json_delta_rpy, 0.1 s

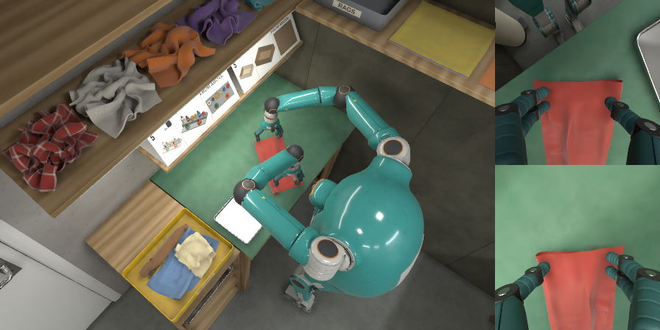R 553 -230 37, 1 1 -100, -57 -82 -1, 83, tips 0 -50 146, 12 49 147, -12 50 147. L 340 -88 39, 1 1 -100, 58 82 1, 82, tips 0 50 146, 12 -50 147, -12 -49 147. Base. Camera 41 611 1422, 31 -41 -86, -78 -62 1

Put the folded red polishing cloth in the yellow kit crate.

{"right": {"position": {"x": -0.3, "y": -0.9, "z": 0.1}, "rotation": {"roll": 0.0, "pitch": -0.1, "yaw": -0.5}}, "left": {"position": {"x": 1.5, "y": 0.8, "z": 0.7}, "rotation": {"roll": 0.0, "pitch": -0.1, "yaw": -0.5}, "thumb": {"thumb_x": 0.0, "thumb_y": -1.5, "thumb_z": 0.0}}}
